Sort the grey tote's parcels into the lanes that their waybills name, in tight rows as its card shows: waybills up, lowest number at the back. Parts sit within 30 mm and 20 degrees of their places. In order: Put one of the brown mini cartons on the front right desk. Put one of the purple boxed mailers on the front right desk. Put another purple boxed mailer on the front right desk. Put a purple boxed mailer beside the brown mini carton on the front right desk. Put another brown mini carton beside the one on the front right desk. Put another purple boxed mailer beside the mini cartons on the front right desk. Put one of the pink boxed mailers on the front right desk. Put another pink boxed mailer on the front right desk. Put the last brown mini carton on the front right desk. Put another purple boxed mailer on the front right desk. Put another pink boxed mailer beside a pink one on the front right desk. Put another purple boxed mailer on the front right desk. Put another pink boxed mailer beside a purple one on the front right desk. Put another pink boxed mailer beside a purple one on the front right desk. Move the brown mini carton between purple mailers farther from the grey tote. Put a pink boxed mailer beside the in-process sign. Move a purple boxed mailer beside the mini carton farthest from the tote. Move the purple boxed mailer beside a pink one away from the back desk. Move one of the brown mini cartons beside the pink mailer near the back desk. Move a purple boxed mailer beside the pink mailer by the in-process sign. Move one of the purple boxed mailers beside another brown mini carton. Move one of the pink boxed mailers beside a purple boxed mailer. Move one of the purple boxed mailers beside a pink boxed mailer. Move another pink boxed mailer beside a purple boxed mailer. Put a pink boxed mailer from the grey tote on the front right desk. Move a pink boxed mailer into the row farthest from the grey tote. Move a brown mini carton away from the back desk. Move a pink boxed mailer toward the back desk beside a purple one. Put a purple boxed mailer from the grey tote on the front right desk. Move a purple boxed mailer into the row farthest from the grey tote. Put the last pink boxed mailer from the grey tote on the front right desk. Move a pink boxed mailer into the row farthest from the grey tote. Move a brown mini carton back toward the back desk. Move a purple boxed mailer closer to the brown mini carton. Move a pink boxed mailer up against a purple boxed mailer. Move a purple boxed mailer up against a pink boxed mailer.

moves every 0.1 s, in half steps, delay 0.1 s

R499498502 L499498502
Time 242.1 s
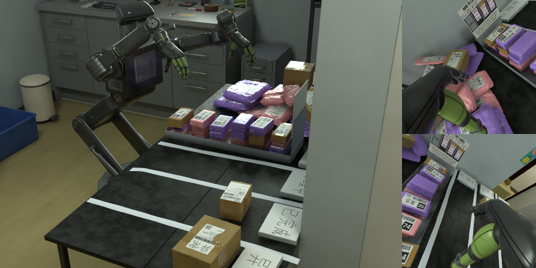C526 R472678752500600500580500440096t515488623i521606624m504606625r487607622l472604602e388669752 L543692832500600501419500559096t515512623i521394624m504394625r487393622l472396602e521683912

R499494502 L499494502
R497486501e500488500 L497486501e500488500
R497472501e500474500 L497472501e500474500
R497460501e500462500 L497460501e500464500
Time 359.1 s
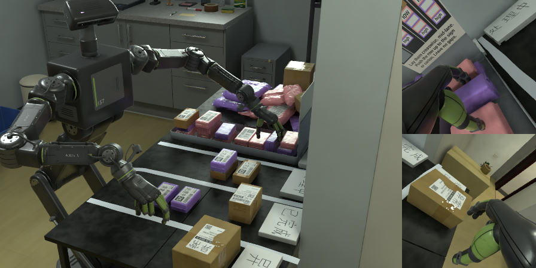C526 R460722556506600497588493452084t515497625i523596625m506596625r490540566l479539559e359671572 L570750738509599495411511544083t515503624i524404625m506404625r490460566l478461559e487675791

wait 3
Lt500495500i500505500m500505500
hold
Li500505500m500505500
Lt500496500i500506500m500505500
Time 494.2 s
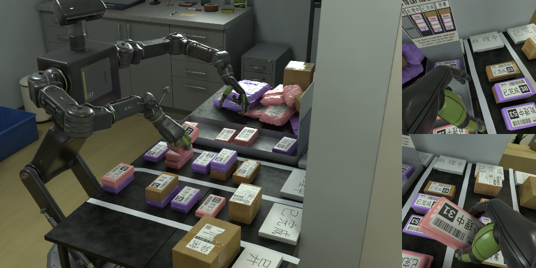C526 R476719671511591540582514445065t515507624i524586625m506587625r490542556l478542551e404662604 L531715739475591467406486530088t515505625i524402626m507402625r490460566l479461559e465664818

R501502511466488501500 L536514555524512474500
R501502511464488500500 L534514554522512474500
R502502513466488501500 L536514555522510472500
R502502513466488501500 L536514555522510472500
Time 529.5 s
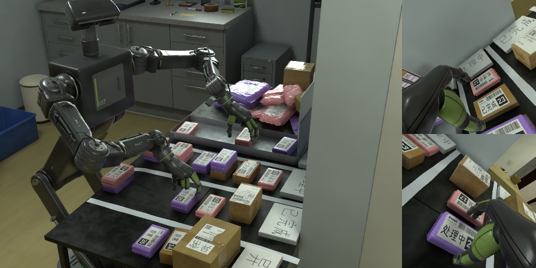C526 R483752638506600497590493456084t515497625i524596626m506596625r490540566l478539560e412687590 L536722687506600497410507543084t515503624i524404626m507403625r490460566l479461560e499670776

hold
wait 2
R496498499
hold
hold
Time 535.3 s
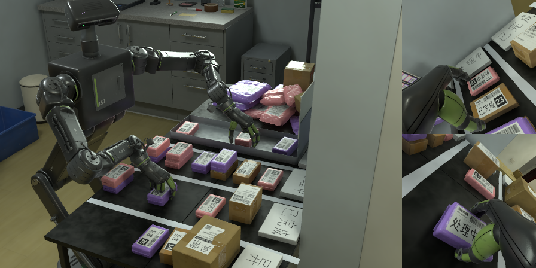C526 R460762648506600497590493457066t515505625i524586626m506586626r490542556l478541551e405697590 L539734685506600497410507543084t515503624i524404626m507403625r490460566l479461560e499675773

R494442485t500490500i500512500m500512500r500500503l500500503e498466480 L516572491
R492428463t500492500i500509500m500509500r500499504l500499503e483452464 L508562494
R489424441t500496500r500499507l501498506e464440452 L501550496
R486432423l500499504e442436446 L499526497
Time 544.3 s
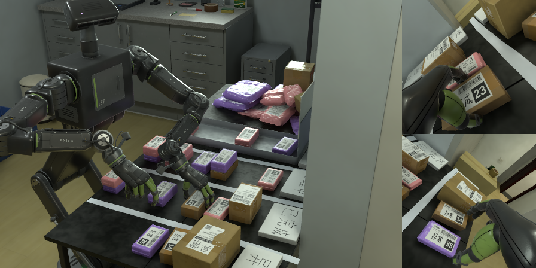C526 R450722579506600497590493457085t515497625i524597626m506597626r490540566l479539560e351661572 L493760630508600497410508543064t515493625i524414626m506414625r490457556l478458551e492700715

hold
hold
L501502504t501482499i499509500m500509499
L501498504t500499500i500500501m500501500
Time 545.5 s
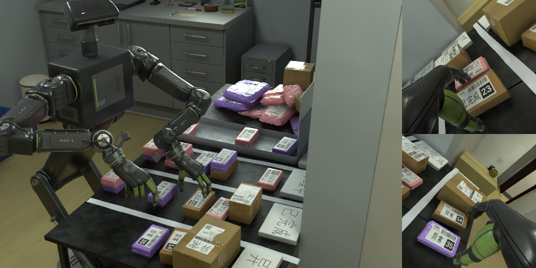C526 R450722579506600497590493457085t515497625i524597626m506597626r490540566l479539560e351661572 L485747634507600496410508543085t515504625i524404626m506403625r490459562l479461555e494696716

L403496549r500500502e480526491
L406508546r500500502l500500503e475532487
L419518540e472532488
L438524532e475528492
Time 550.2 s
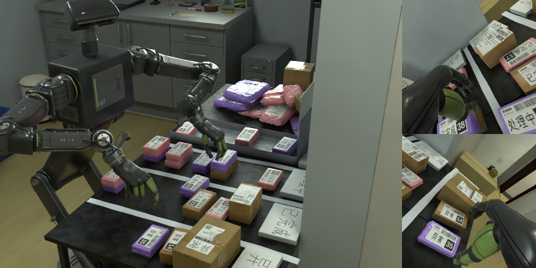C526 R450722579506600497590493457085t515497625i524597626m506597626r490540566l479539560e351661572 L509733669507600497410507543013t515467625i524439626m506439625r490460566l479461560e503681756

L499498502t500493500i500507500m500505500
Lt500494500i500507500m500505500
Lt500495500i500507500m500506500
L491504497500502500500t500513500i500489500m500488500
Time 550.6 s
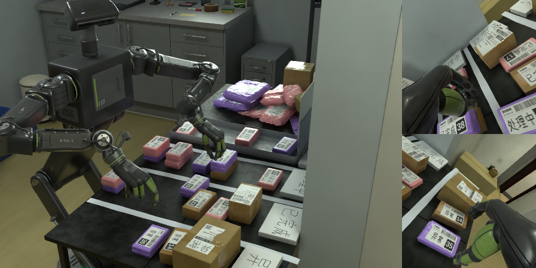C526 R450722579506600497590493457085t515497625i524597626m506597626r490540566l479539560e351661572 L509733669507600497410507543000t515460625i524447626m506445626r490460566l479461560e503681756

L474514489t500524500i501473500m500480500
L457524479500504500500t500537500i501462500m500466500
L444532472500506500500t500532499i499471499
L439538468500508500500i499481498m500479499
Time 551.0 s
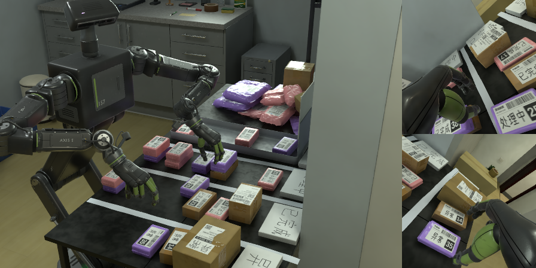C526 R450722579506600497590493457085t515497625i524597626m506597626r490540566l479539560e351661572 L502737666506600497411507546055t515488626i525417627m507419626r490460566l479461560e503685750

L436540470500508500500e492532451
L448540473500506500500
L465542484
L481532493500502500500
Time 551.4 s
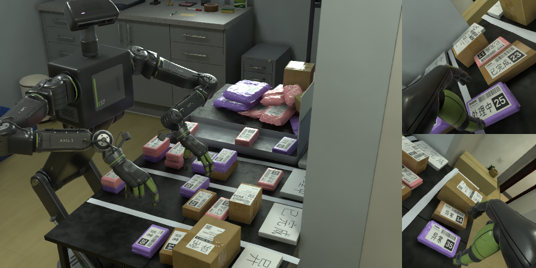C526 R450722579506600497590493457085t515497625i524597626m506597626r490540566l479539560e351661572 L490746659506600497414507550083t515502624i524404625m507404625r490460566l479461560e500692742

L494514500
hold
hold
hold
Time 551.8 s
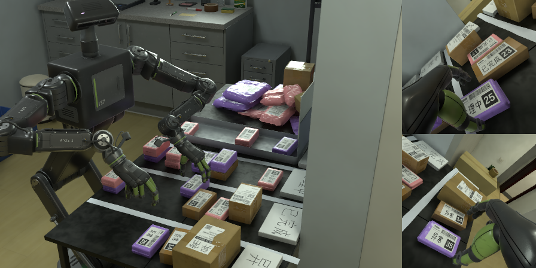C526 R450722579506600497590493457085t515497625i524597626m506597626r490540566l479539560e351661572 L489750659506600497414507550083t515503624i524404625m507404625r490460566l479461560e500694741

L501522503
L501544503
L501552503
L501546503e491516501
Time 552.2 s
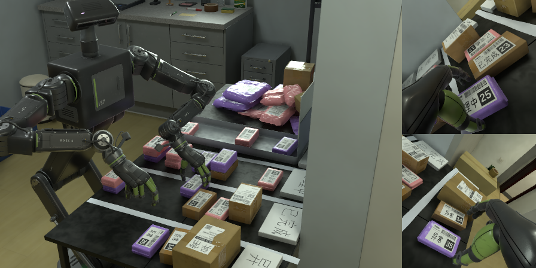C526 R450722579506600497590493457085t515497625i524597626m506597626r490540566l479539560e351661572 L489759659506600497414507550083t515503624i524404625m507404625r490460566l479461560e498697742

L501528503e496506499
hold
hold
hold
Lt500494500i500506500m500505500
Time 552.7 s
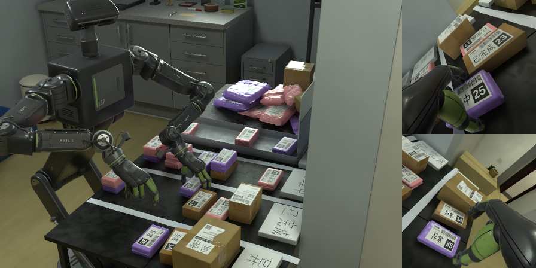C526 R450722579506600497590493457085t515497625i524597626m506597626r490540566l479539560e351661572 L489761659506600497414507550083t515502624i524404625m507404625r490460566l479461560e498698741

hold
Lt500494500i500506500m500505500
Lt500494500i500506500m500505500
Lt500494500i500506500m500505500
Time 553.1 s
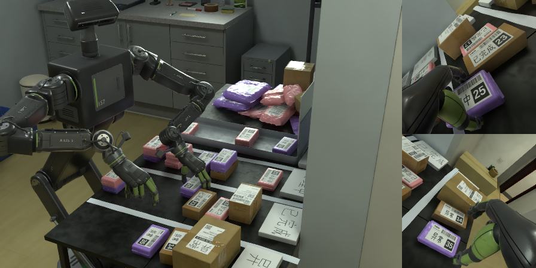C526 R450722579506600497590493457085t515497625i524597626m506597626r490540566l479539560e351661572 L490761659506600497414507550070t515496624i524411625m507410625r490460566l479461560e498698741

Lt500494500i500506500m500505500
Lt499500500i500501500m500505500
Lt500498500i500501500m500501500
Lt501485500i499507500m500505500r500500499l500500499
Lt502471497i499513499m500511498r500500497l501500497
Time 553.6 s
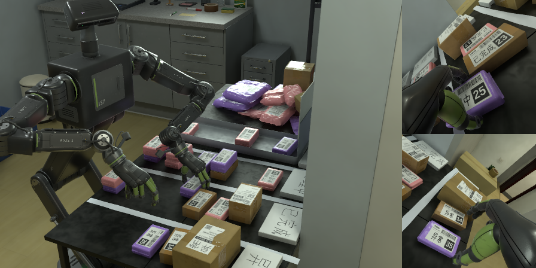C526 R450722579506600497590493457085t515497625i524597626m506597626r490540566l479539560e351661572 L490761659506600497414507550065t515494624i524414625m507414625r490460566l479461560e498698741

Lt502464494i499518499m499516497
Lr500500497
Lt502465493i499519498m499517496r500500497l501500497
Lm500517497
L499484502r500500497
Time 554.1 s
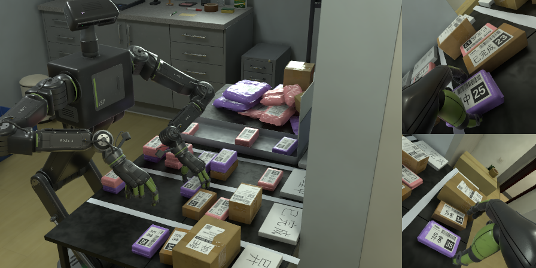C526 R450722579506600497590493457085t515497625i524597626m506597626r490540566l479539560e351661572 L489761659506600497414507550062t515491624i524415625m506414625r490460561l480461555e498698741

L499458502r500499497l500500498
L503430503
L508410507e521458507
L526410515500498500500t503465493i498519498r500499498l500499498e523450519
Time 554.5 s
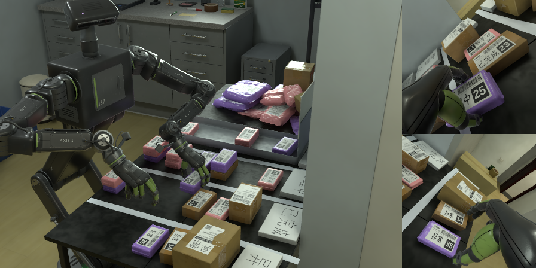C526 R450722579506600497590493457085t515497625i524597626m506597626r490540566l479539560e351661572 L490748659506600497414507550062t515491624i524415625m507414625r490459558l479461553e500693742

L552424527e520448541
L572444536499496502500e514452558
L583458541r499499499l500499499e508456564
L588472545500496500500e501464564
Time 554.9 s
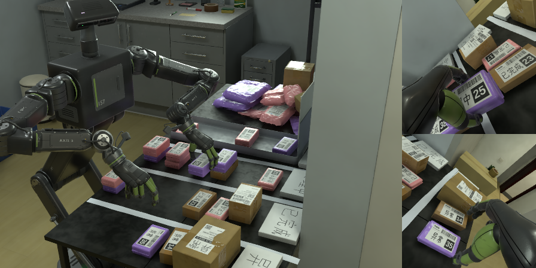C526 R450722579506600497590493457085t515497625i524597626m506597626r490540566l479539560e351661572 L504735666506600497413507548062t515491624i524415625m507414625r490458557l479460551e503682753

L592486547501496498500e496470560
L592494545498496499500
L592500545498496499500
L590510546500496500500
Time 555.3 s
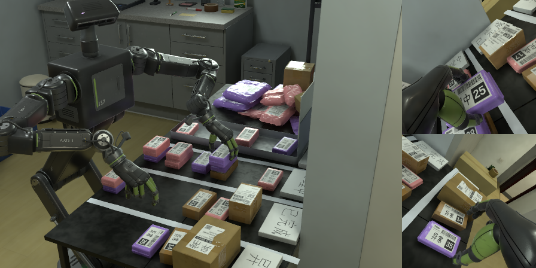C526 R450722579506600497590493457085t515497625i524597626m506597626r490540566l479539560e351661572 L522734674506600497411507546062t515491624i524415625m507414625r490458556l478459551e502677765

L584524544501496498500
L572544537501496498500
L554568527e496516501
L532578517e496524492
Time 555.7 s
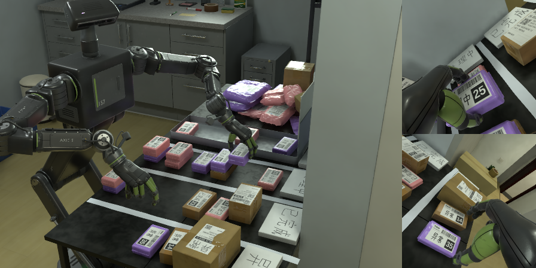C526 R450722579506600497590493457085t515497625i524597626m506597626r490540566l479539560e351661572 L539742682506600498410506544062t515491624i524415625m507414625r490458556l478459551e500678769

L510572508e496528488
L497550501
L496522501
hold
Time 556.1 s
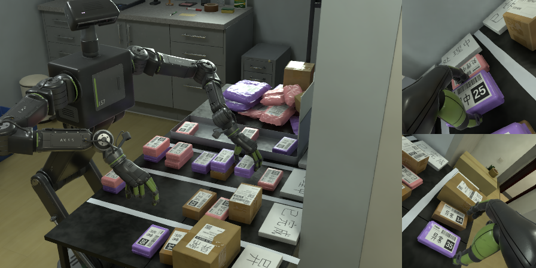C526 R450722579506600497590493457085t515497625i524597626m506597626r490540566l479539560e351661572 L542755684506600497410507544062t515492624i524415625m507414625r490458556l478459551e499683767

hold
hold
L500496500
L500500500
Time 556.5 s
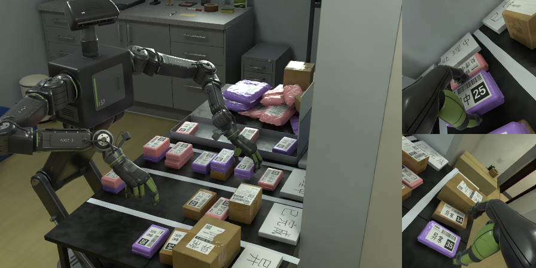C526 R450722579506600497590493457085t515497625i524597626m506597626r490540566l479539560e351661572 L542755684506600497410507544062t515492624i524415625m507414625r490458556l478459551e499683767

L505514498500498500500
L513528494
L525522488
L533510484
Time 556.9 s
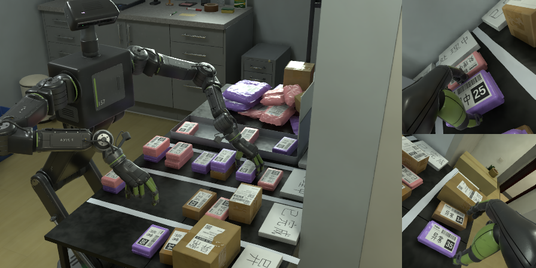C526 R450722579506600497590493457085t515497625i524597626m506597626r490540566l479539560e351661572 L546760682506600498410507543062t515492624i524415625m507414625r490458556l478459551e500685763

L533506484
L525510488
L514510496
hold
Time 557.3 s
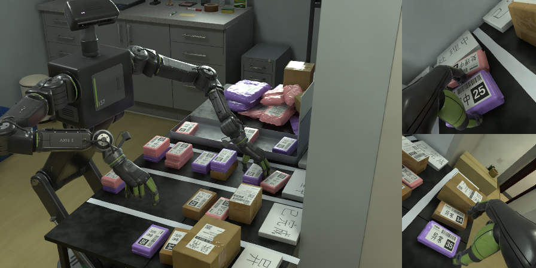C526 R450722579506600497590493457085t515497625i524597626m506597626r490540566l479539560e351661572 L551761679506600497410507543062t515492624i524415625m507415625r490458556l478459551e501686759

L501504503t504464493m499516497r500499499l500499500
hold
Lt503472496i499514499m499512498
L501502503t501491500i500505500m500504500r500501500
L501498503t500501500i500499500m500499500l500501500
Lt500503500i500497500m500497500
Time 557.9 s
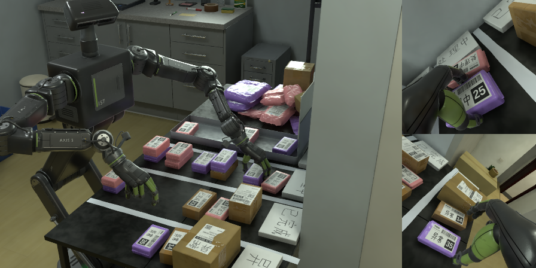C526 R450722579506600497590493457085t515497625i524597626m506597626r490540566l479539560e351661572 L551761679506600497410507543064t515494624i524415625m506415625r490458556l478458551e501686759

L499494504t500504500i500494500m500494500
L497468503t500511500i500487500m500485500r500502503l501500501
L494438504t500509500i500491500m500484500r500501506l501501505e507468517
L474420514t500504500i500496500m500494500r500501505l501501504e505458535
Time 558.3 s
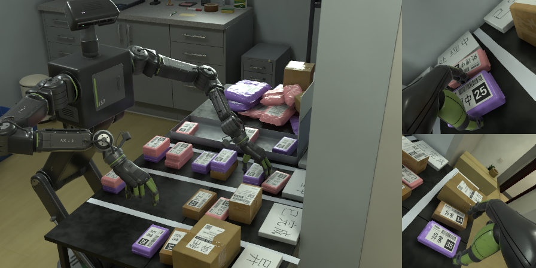C526 R450722579506600497590493457085t515497625i524597626m506597626r490540566l479539560e351661572 L551755680507600497410507543087t515504624i524403625m507402626r490460559l478459553e501683761

L452416523t500499500m500502500r500500503l501502504e498458550
L431424533t500498500r500500502l501502503
L420438540r500500502
L410466545r500500502l500500502
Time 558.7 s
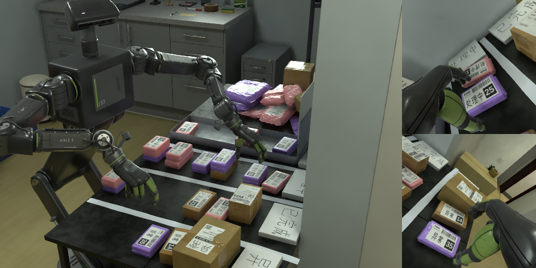C526 R450722579506600497590493457085t515497625i524597626m506597626r490540566l479539560e351661572 L537739686507600497410507543084t515503624i524404625m507403626r490460563l479462557e499676773

L408490546r500500502
L418512541499502502500r500500502
L436522531r500500502l500499501
L464518517
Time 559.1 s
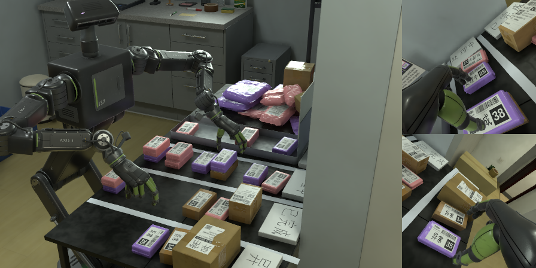C526 R450722579506600497590493457085t515497625i524597626m506597626r490540566l479539560e351661572 L522739694507600497410508543084t515503624i524404625m507404626r490460565l478462558e494675782

L487506506
hold
hold
L497522501
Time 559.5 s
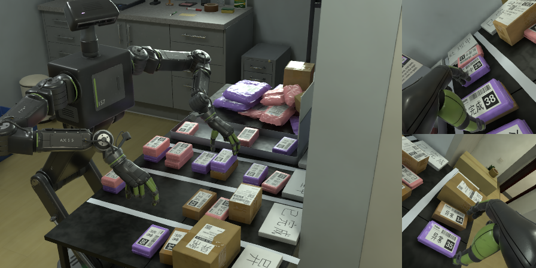C526 R450722579506600497590493457085t515497625i524597626m506597626r490540566l479539560e351661572 L519741695506600497410507543084t515503624i524404625m507404626r490460566l478461559e494676783

L499546504e503510491
L499554504e502516488
L499546504
L497528503
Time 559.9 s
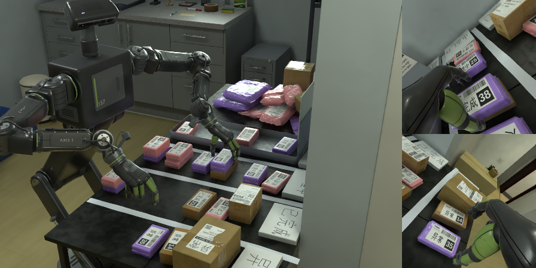C526 R450722579506600497590493457085t515497625i524597626m506597626r490540566l479539560e351661572 L519750695506600497410507543084t515503624i524404625m507404626r490460566l478461559e494679781

hold
L497502501t500499500
hold
Lt500494500i500505500m500504500
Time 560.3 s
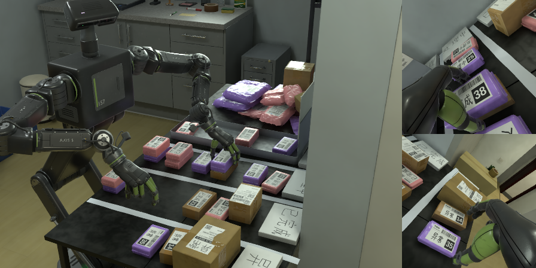C526 R450722579506600497590493457085t515497625i524597626m506597626r490540566l479539560e351661572 L519752695506600497410507543084t515503624i524404625m507404626r490460566l478461559e494679781

hold
Lt500493501i500505500m500505500
Lt501493501i500505500m500505500
Lt501493501i500505500m500505500
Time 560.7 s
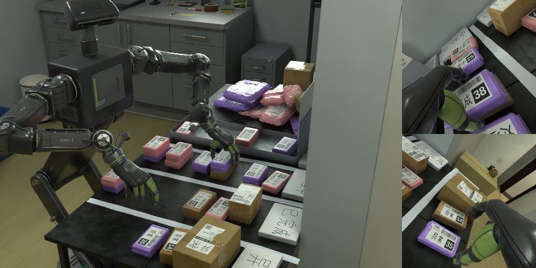C526 R450722579506600497590493457085t515497625i524597626m506597626r490540566l479539560e351661572 L519752695506600497410506543072t514497625i524411625m507410626r490460566l478461559e494679781

Lt501495500i500505500m500505500
Li500505500m500505500
Lt500501500i500505500m500505500
Lt500502500i500499500m500505500
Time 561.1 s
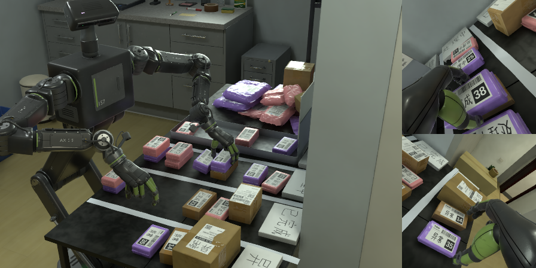C526 R450722579506600497590493457085t515497625i524597626m506597626r490540566l479539560e351661572 L519752695506600497410507543065t515496624i524416625m506415626r490460566l478461559e494679781

Lt500498500i499500500m500501500
Lt501484500i499506500m500504499r500500499l501500499
Lt502470497i499513499m500510498r500500497l501500497
Lt503464494i499517498m499516496
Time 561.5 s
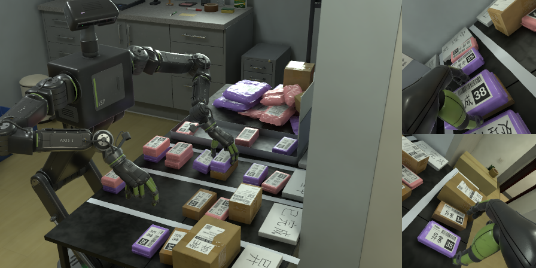C526 R450722579506600497590493457085t515497625i524597626m506597626r490540566l479539560e351661572 L519753695506600497410506543062t515493624i523416626m507416625r490460565l479461558e494679781

Lr500500497
L497496501t503465494i499519498m499518496r500500497l501499498
L495474496l501499498
L486450485r500500497l500500498
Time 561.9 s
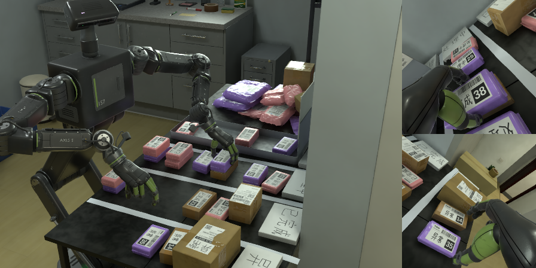C526 R450722579506600497590493457085t515497625i524597626m506597626r490540566l479539560e351661572 L518749695506600497410507543061t515493625i523417625m506417625r490460561l479460555e494679781

L464448462r500500497l500500498
L441462439
L431476425m500517496r500499497l500499498e529528417
L428484420e527532404
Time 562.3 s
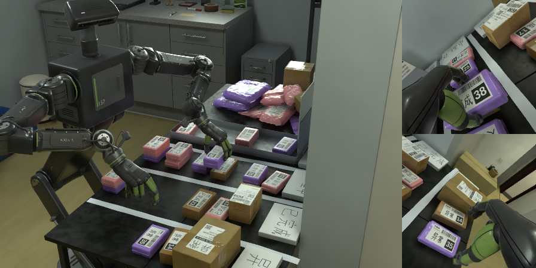C526 R450722579506600497590493457085t515497625i524597626m506597626r490540566l479539560e351661572 L508743684506600497410507543061t515493625i523417625m506417625r490460558l479460553e498682771

L428490420e521534397
L427494422
L427498424r500499499l500499499
L427502424
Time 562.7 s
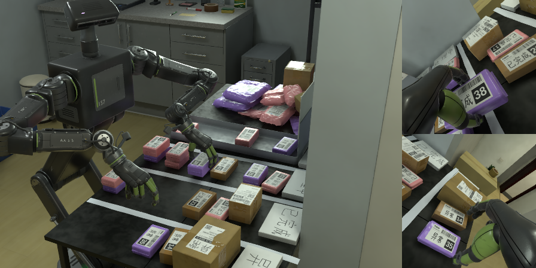C526 R450722579506600497590493457085t515497625i524597626m506597626r490540566l479539560e351661572 L491742664506600497410507544061t515493625i524417625m507417625r490459557l478459551e501690748

L429510425e485534391
L431520425r499498499e475532394
L433534430e465536405
L437544436e459538418
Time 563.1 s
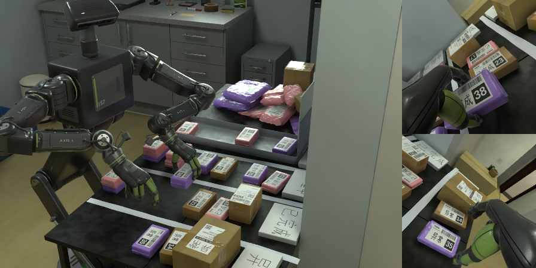C526 R450722579506600497590493457085t515497625i524597626m506597626r490540566l479539560e351661572 L476748648507600497410507544061t515493625i524417625m507417625r490457556l478458551e496698726

L452548449e461532440
L466544465e468526459
L482524483
L492508497
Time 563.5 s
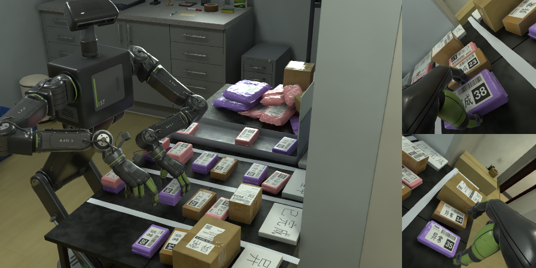C526 R450722579506600497590493457085t515497625i524597626m506597626r490540566l479539560e351661572 L470755641507600497410507544061t515493625i524417625m507417625r490457556l478458551e489704716

hold
hold
L506512500
L513524498
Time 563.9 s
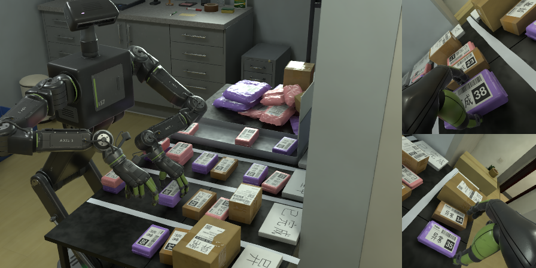C526 R450722579506600497590493457085t515497625i524597626m506597626r490540566l479539560e351661572 L471757641507600497410507544061t515493625i524417625m507417625r490457556l478458551e489704716

L521520495
L526510492
L524510491
L519512494
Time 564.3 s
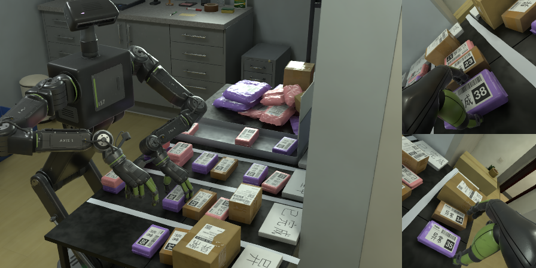C526 R450722579506600497590493457085t515497625i524597626m506597626r490540566l479539560e351661572 L476760638506600497410507544061t515493624i524417626m507417625r490457556l478458551e489704717

L511510499
L506510502500498500500
hold
hold
